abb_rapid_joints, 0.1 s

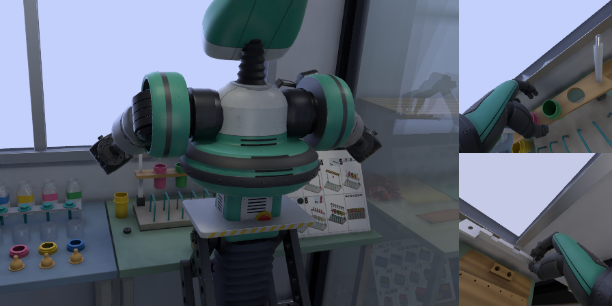R joints 39 51 -12 97 46 -77 15, 578 -384 339, 16 -1 -99, 99 -4 16, 3, tips 15 38 124, 23 55 126, 6 56 124, -10 43 56, -22 41 51. L joints 54 20 -55 93 23 -85 52, 560 34 221, 2 -1 -100, -100 0 -2, 68, tips 15 -5 124, 24 -88 125, 6 -89 125, -10 -40 66, -21 -39 59. Torso joints 355. Base. Camera -945 391 724, 89 -33 -31, -32 -94 6
T_ROB_R: MoveAbsJ [39.3,50.9,-12.5,96.7,45.7,-76.6,15.0], vmax, fine, tool0;
T_ROB_R: g_MoveTo 2.8;
T_ROB_R: Set_thumb [15.3,37.7,124.3];
T_ROB_R: Set_index [23.4,54.9,125.6];
T_ROB_R: Set_middle [6.2,56.0,124.1];
T_ROB_R: Set_ring [-10.4,43.1,56.2];
T_ROB_R: Set_little [-21.9,41.5,51.1];
T_ROB_L: MoveAbsJ [53.8,19.9,-54.8,92.6,23.1,-84.8,52.3], vmax, fine, tool0;
T_ROB_L: g_MoveTo 68.0;
T_ROB_L: Set_thumb [15.4,-5.3,124.4];
T_ROB_L: Set_index [23.7,-88.0,125.3];
T_ROB_L: Set_middle [6.4,-88.5,125.1];
T_ROB_L: Set_ring [-9.6,-39.8,65.9];
T_ROB_L: Set_little [-20.9,-38.7,59.4];
Set_torso [355.3];
Set_base [0.0,0.0,0.0];

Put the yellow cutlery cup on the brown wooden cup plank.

T_ROB_R: MoveAbsJ [39.3,51.0,-12.5,96.9,45.6,-76.7,15.1], vmax, fine, tool0;
T_ROB_R: g_MoveTo 0.0;
T_ROB_R: Set_thumb [17.9,57.7,116.3];
T_ROB_R: Set_index [21.5,44.3,121.0];
T_ROB_R: Set_middle [5.4,49.0,121.1];
T_ROB_R: Set_ring [-10.5,43.4,56.0];
T_ROB_R: Set_little [-21.4,41.0,51.4];
T_ROB_L: MoveAbsJ [50.0,26.8,-52.7,103.0,24.7,-87.8,53.0], vmax, fine, tool0;
T_ROB_L: g_MoveTo 68.7;
T_ROB_L: Set_thumb [15.4,-4.8,124.3];
T_ROB_L: Set_index [23.6,-88.2,125.3];
T_ROB_L: Set_middle [6.4,-88.9,125.1];
T_ROB_L: Set_ring [-9.7,-39.9,65.3];
T_ROB_L: Set_little [-20.6,-38.6,59.3];
Set_base [0.0,0.1,0.0];
